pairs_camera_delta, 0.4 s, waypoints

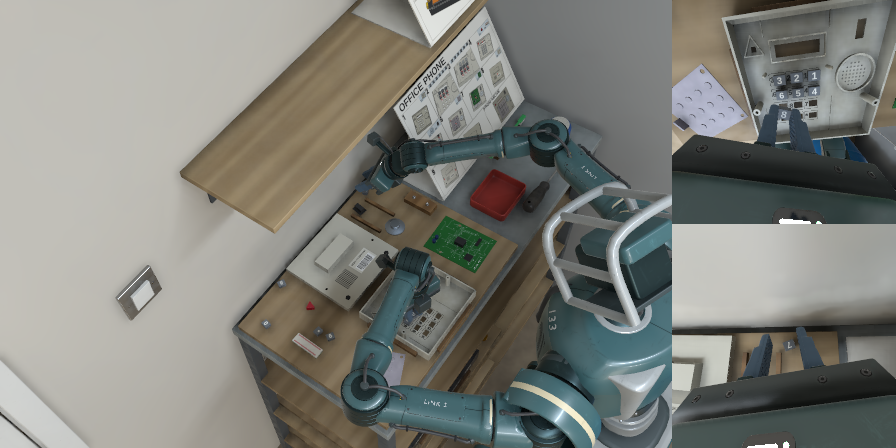R 71 -108 1972, -52 22 82, 44 -76 48, 35. L 173 198 1743, 8 56 83, 84 -49 25, 17. Base. Camera 1639, -8 -56 -82

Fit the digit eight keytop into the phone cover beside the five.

R: position x=+0 y=+1 z=+1 rotation rx=+0.0 ry=+0.0 rz=+0.1 | L: position x=+26 y=+0 z=+19 rotation rx=-1.4 ry=-10.9 rz=-16.3 grip=-5 | base forward=+0 left=+0 turn_left=+0.0
